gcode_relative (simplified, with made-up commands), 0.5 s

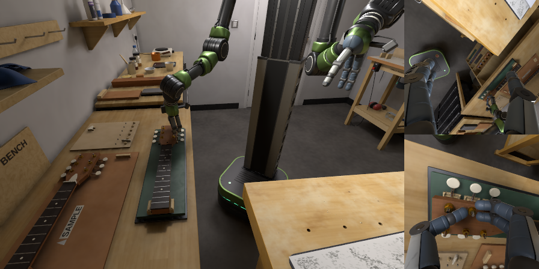R 578 -235 50, 6 12 -99, 50 86 13, 12, tips 0 -15 129, 12 14 131, -12 14 131. L 440 323 348, 27 -9 -96, 91 -31 29, 126, tips 0 75 145, 12 -74 147, -12 -74 147. Base. Camera 1137 335 557, -67 -49 -56, -58 81 -2

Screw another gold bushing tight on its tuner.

T1 G91 G1 X-0.9 Y1.5 Z0.5 A0.3 B-0.4 C7.8 S2.2
T1 M100 (thumb) 0.0 4.8 -0.1
T1 M100 (index) 0.0 -5.3 -0.1
T1 M100 (middle) 0.0 -4.9 -0.1
